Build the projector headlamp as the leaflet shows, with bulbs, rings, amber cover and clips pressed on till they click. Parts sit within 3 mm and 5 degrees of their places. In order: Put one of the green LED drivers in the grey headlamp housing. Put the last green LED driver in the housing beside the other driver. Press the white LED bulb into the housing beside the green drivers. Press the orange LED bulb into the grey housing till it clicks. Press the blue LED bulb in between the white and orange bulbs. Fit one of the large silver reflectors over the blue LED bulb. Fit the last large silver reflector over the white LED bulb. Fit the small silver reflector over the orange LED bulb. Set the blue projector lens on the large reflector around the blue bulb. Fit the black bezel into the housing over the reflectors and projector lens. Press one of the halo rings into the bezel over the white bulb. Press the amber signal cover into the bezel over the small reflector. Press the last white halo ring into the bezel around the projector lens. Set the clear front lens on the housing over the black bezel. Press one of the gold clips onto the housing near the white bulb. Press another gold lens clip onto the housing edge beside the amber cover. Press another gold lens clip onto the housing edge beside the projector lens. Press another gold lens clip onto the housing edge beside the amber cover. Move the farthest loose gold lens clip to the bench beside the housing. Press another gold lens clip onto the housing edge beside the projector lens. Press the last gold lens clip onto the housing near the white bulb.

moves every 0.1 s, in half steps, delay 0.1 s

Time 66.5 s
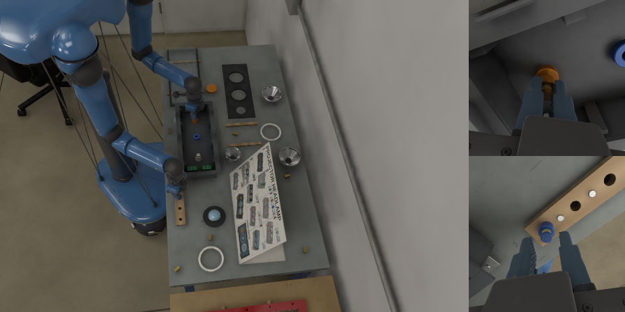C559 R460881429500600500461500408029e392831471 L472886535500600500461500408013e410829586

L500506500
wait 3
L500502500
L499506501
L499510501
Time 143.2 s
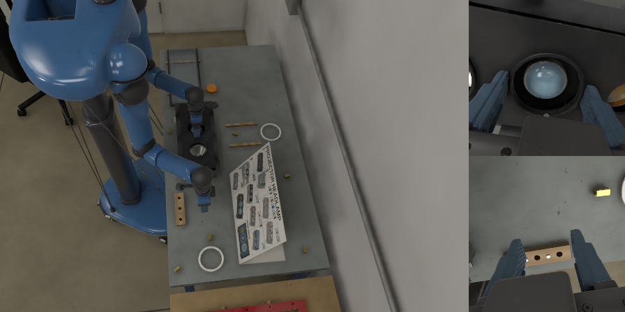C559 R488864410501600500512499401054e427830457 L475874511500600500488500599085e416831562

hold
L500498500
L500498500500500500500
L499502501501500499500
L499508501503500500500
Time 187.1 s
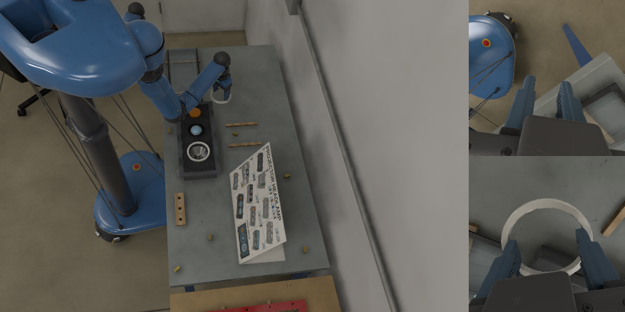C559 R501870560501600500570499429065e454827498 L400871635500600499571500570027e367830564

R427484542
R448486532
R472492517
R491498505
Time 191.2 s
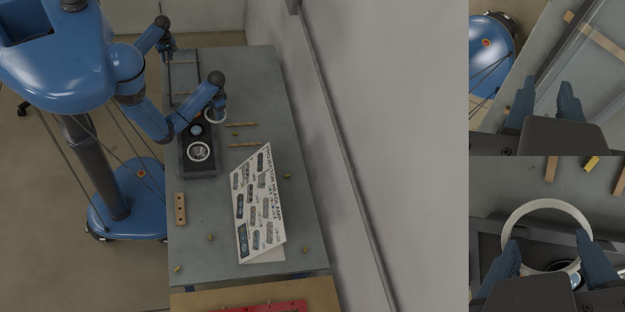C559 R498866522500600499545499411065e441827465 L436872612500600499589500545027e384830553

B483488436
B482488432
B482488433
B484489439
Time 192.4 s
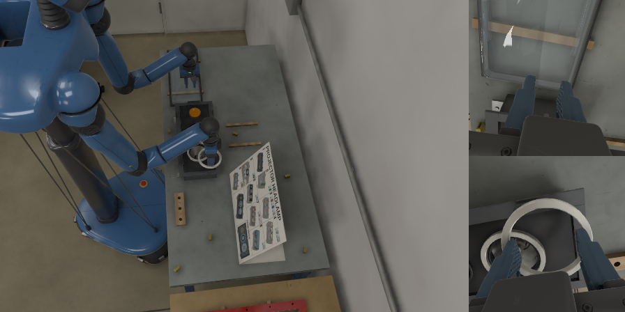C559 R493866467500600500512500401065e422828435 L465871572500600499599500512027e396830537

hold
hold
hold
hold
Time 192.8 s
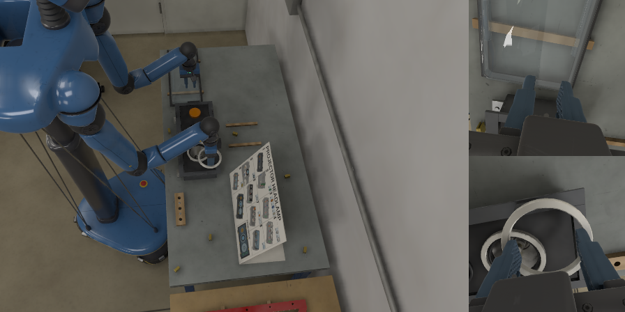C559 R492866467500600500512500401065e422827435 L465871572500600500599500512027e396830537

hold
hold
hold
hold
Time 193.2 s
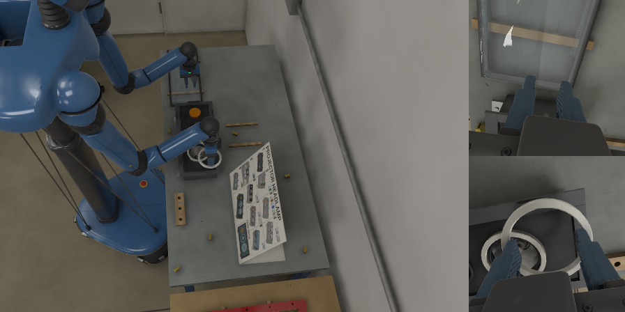C559 R493866467500600500512500401065e422827435 L465871572500600499599500512027e396830537

hold
hold
hold
hold
R490502525
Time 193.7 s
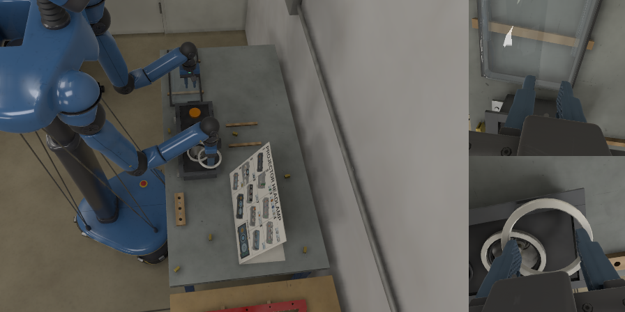C559 R493866467500600500512500401065e422827435 L465871572500600499599500512027e396830537

R479504551 L500502500
R470506576 L500502500
R465506592
R463506599
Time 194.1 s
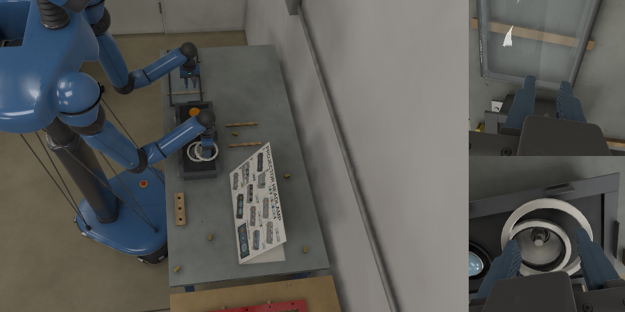C559 R487868479500600499512499401065e421827438 L465872572500600500599500512027e396830537

R463508599
R461512597
R463514593
R470518576
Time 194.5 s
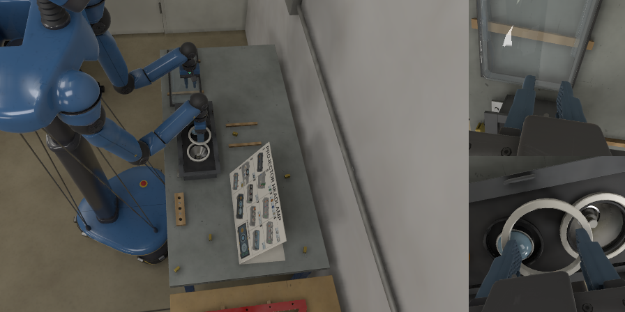C559 R479870501500600499512499401065e422826446 L465872572500600500599500512027e396830537

R478520556
R489512529
hold
hold
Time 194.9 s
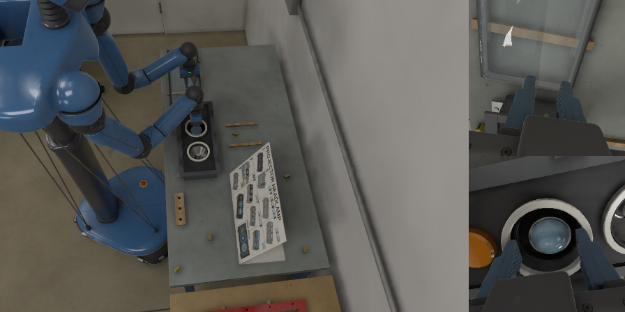C559 R475873511500600499512499401065e423824451 L465872572500600499599500512027e396830537

hold
hold
hold
hold
hold
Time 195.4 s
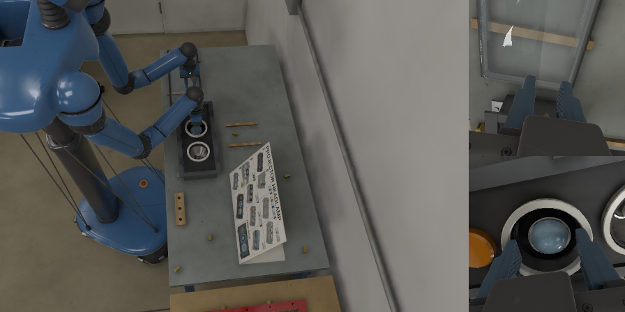C559 R475873511500600500512500401065e423824451 L465872572500600499599500512027e396830537

hold
hold
hold
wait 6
R500504500502500496500
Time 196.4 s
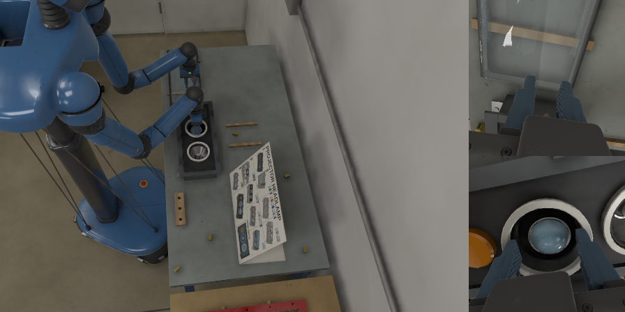C559 R475873511500600500512500401065e423824451 L465872572500600499599500512027e396830537

R501508499501500489500
R500510497499500487500
R500508500499500490500
R500510500
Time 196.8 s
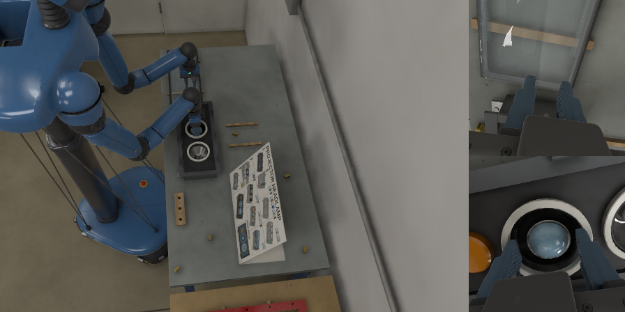C559 R476875511508600500512499401065e420825450 L465872572500600499599500512027e396830537

R500510500
R500510500
R500506500
hold
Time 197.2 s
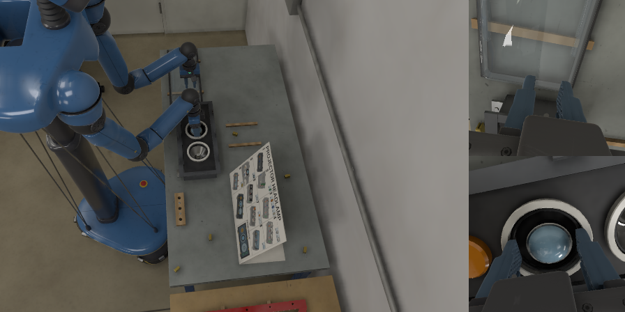C559 R476877511508600499512499401065e420825449 L465872572500600499599500512027e396830537

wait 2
R499504499
R499510499
R500514497
R499518496
R499524496
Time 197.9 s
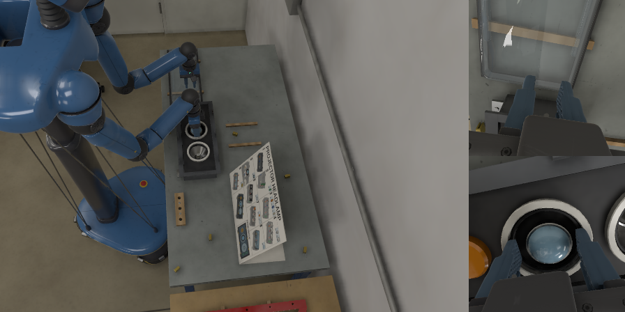C559 R475877511508600500512499401065e420825449 L465871572500600500599500512027e396830537

R497528494
R497532494
R497538494
R496542493
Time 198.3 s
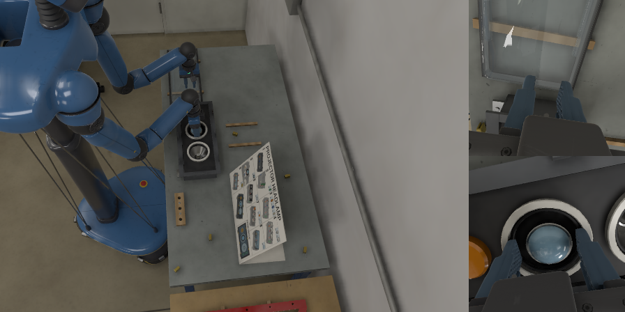C559 R475877511509600500512499401065e420825449 L465871572500600500599500512027e396830537

R504502502 L504502502
R503500500
R503502500
hold
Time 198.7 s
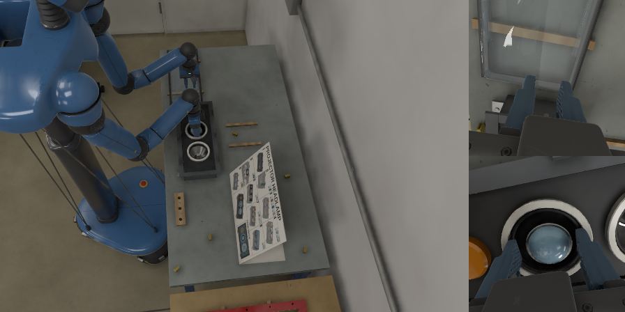C559 R475877511508600500512499401065e420825449 L465872572500600499599500512027e396830537

hold
hold
hold
hold
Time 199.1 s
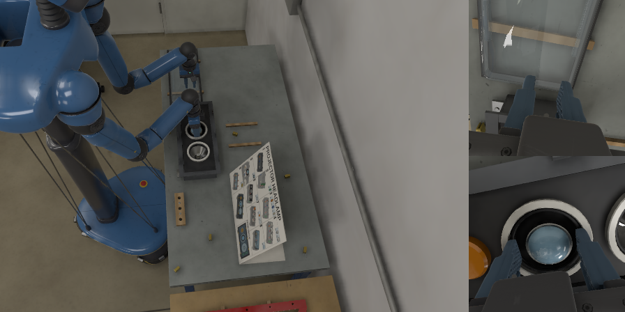C559 R475878511508600500512499401065e420825449 L465872572500600500599500512027e396830537

hold
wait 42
R500500500500500500495
hold
hold
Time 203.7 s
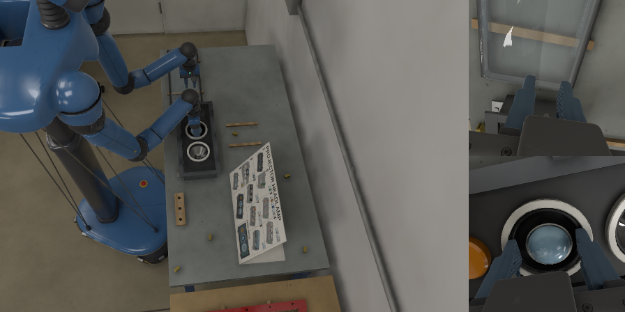C559 R475877511508600500512499401060e420825449 L465872572500600499599500512027e396830537

hold
R499496499 L500498497
R499478496 L509494486
R500458492500500500480 L520486471
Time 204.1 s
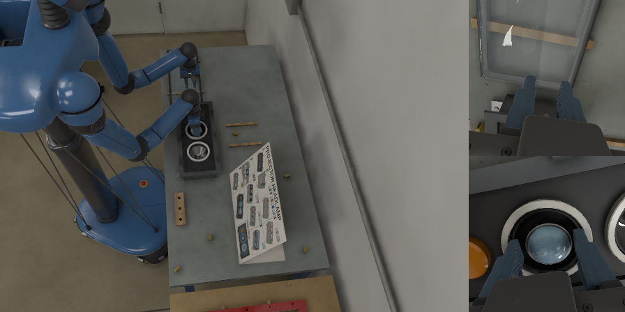C559 R475877510508600500512499401060e420825449 L466871572500600499599500512027e396830537

R504456478 L530478453
R508468458500500503500 L538476444
R510484431500502503500 L535478449
R513496407 L526482460500500500500
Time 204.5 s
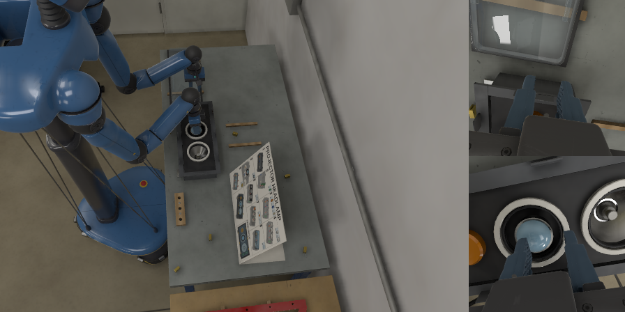C559 R477869501507600500511499401040e419827444 L473867560500600500599500512027e400830537

R513502396 L514490477
R515504395500502503500
R515506395 L499500501500500500500
R515506397499502501500 L499500501
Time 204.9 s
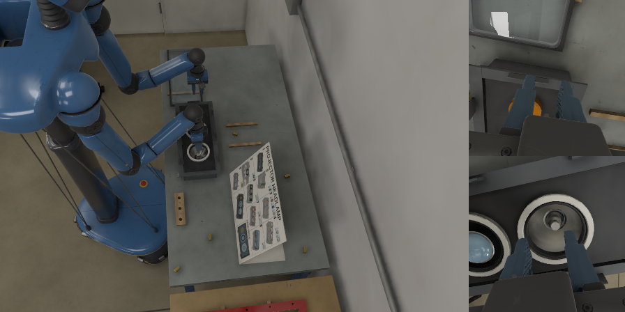C559 R480869478506600500510500401040e413829434 L475865557500600500599500512027e402829537

R515506397499502501500
R516504396499502501500
R515504395499502501500
R515506395499502501500
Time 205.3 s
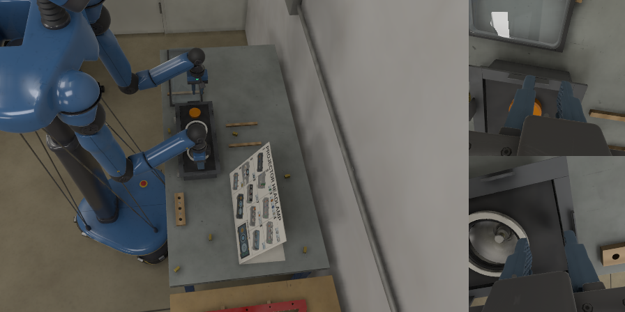C559 R483870458505600500509500400040e409830429 L475865557500600500599500512027e401829537

R515510395499502501500
R516514396499502501500
R515520397499502501500
R516526399499502501500
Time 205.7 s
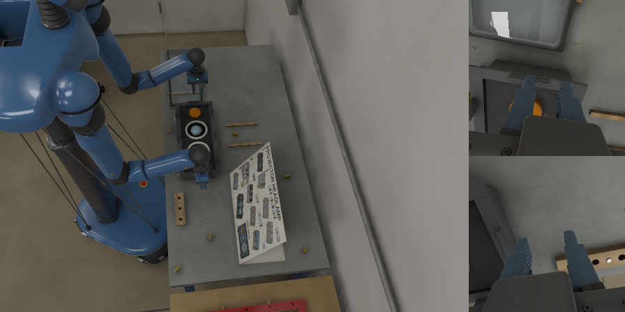C559 R486873435503600501508500400040e407830426 L475865557500600500599500512027e401829537

R516530399499502501500
R515530400497502503500
R516530399499502501500
R516528399499502501500
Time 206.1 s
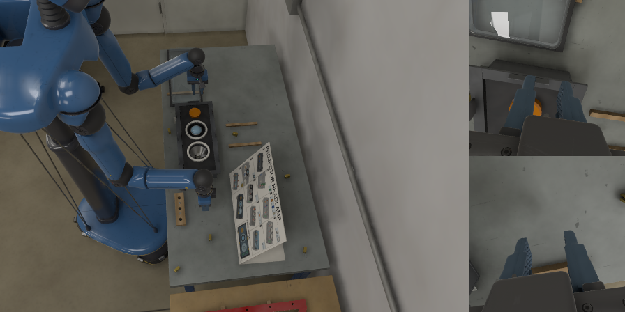C559 R489879413502600500506500400040e409830425 L475865557500600500599500512027e401829537

R516528399499502501500
R517528400499502501500
R514524414
R510518437
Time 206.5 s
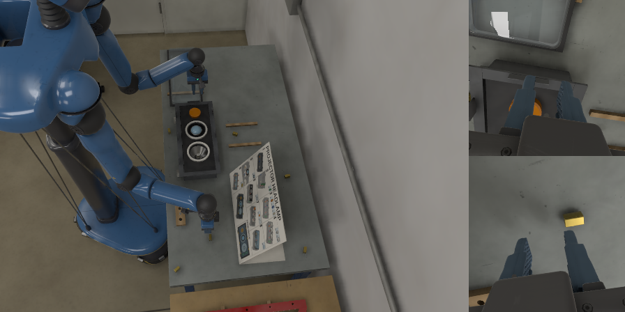C559 R493886390500600501505501400040e418829419 L475865557500600500599500512027e401829537

R506510465
R502502487499500501500
hold
R501498501
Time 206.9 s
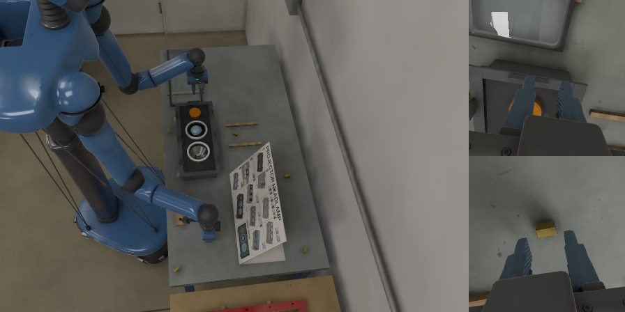C559 R493887385500600501505501400040e420828417 L475865557500600500599500512027e401829536

hold
hold
L497506527
L493514558
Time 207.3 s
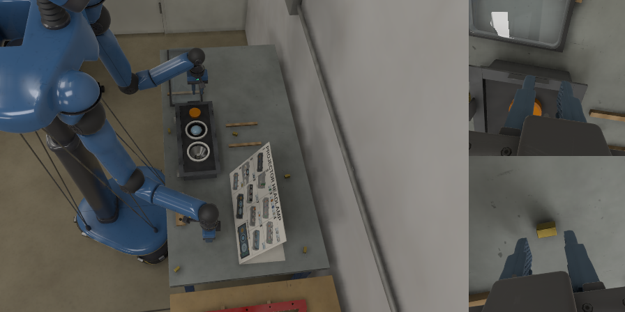C559 R493887385500600500505500400040e420828417 L475865558500600500599500512027e401829537

L489520583
L488524600
L488526606
L488526606501498499500
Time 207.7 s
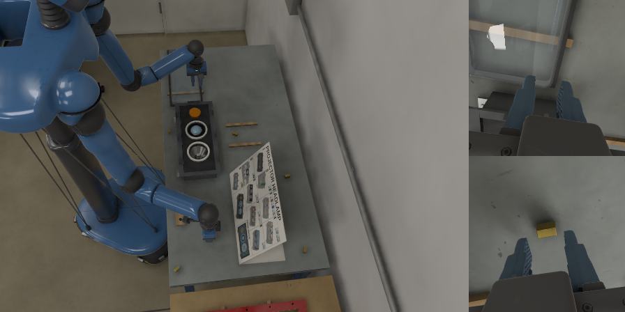C559 R493887385500600500505500400040e420828417 L473870577500600500599500512027e403829540

L488526606
L487526604
L489528594
L491532582
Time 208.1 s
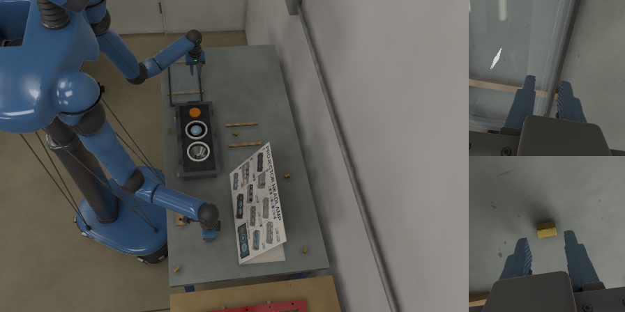C559 R494887385500600500505500400040e420828417 L470876600500600500599500513027e408827549

L493538552
L496540525
L500526508
L501508501
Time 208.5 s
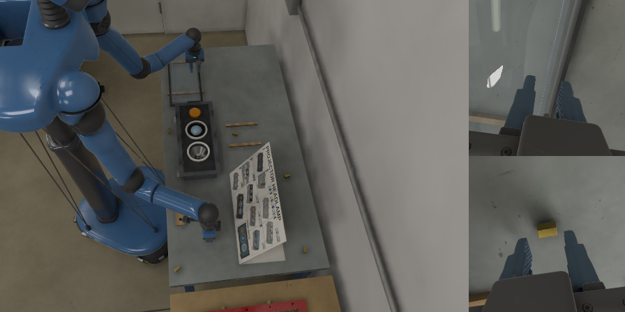C559 R494887385500600500505500400040e420828417 L469885610500600500599500512027e411825555

hold
L499500499500500500472
hold
hold
hold
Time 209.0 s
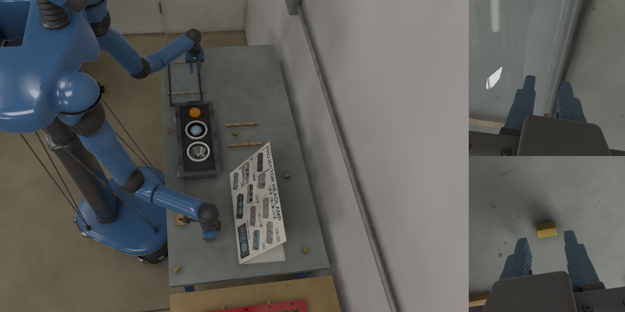C559 R493887385500600500505500400040e420828417 L469885610500600500599500512027e411825555

hold
hold
hold
hold
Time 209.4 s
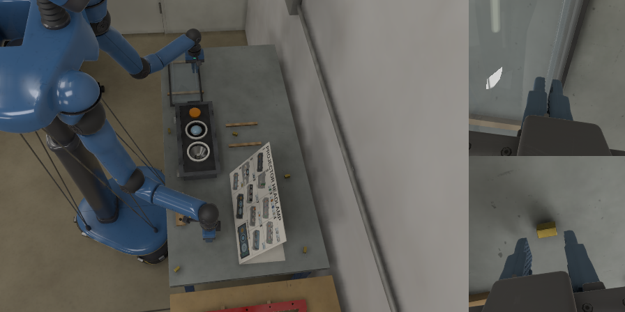C559 R494887385500600500505500400040e420828417 L469885610500600500599500512006e411825555

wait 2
L501472499
L502444493
L504420480
L506410468
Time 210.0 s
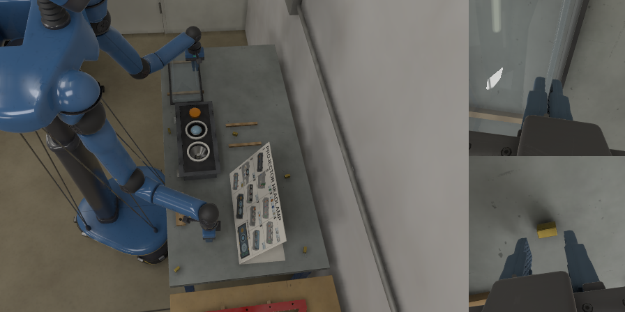C559 R494887385500600500505500400040e420828417 L469880609500600500599500513006e410825554

L508420455
L510442445
L515464427
L520478409500502500500
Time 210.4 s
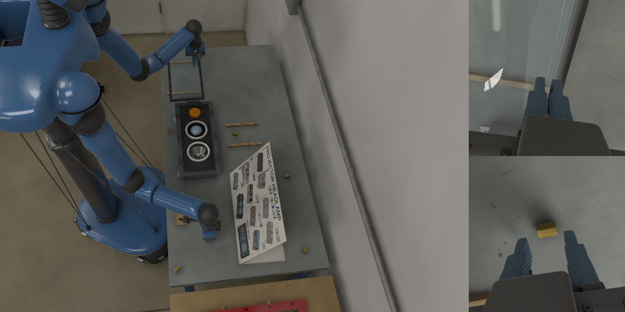C559 R493887385500600500505500400040e420828417 L471863600500600500599500513006e410826551

L522490399501502499500
L520496398
L519498396499500499500
L520500398
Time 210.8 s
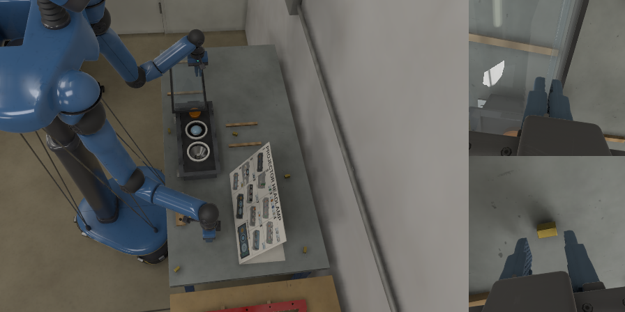C559 R494887385500600500505500400040e420828417 L476861576502600502599498513006e406828541

L520500398
L520500398
L522502396
L522502396
